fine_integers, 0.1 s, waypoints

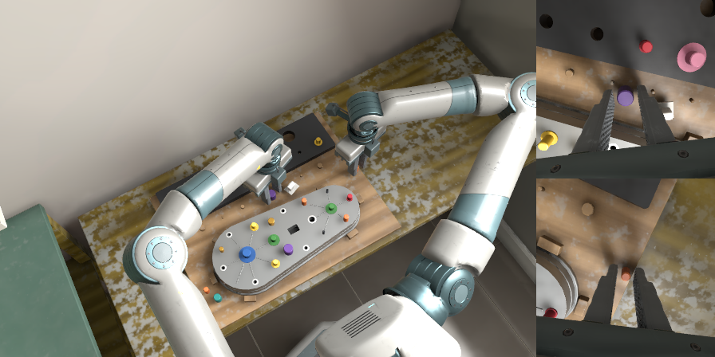R 418 -390 33, 0 0 -100, 0 -100 0, 22. L 520 -182 33, 0 0 -100, 13 -99 0, 32. Base. Camera 37 157 1292, 37 -26 -89, -69 -72 -8
41797,-38966,3333,-31415,53,8,2240,52045,-18198,3323,31336,1969,2,3218,0,0,0

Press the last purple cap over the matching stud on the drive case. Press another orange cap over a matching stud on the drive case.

41823,-38931,3412,-31456,54,-5,40,52061,-18207,3323,31352,1925,1,18,10,13,7
